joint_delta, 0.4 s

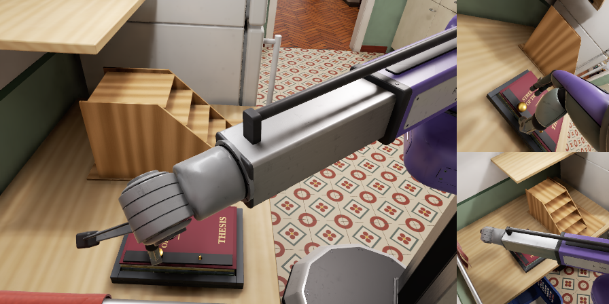R joints -55 83 221 -35 -95 107, 528 494 97, -1 0 -100, 62 -79 0, 59, tips 15 10 122, 23 86 123, 6 83 123, -8 31 78, -18 32 70. Torso joints 699. Base. Camera 288 774 576, 29 -73 -62, -92 -40 4

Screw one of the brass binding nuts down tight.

R512494432492731199480t500510500i500489500m500488500r500500499l500500501
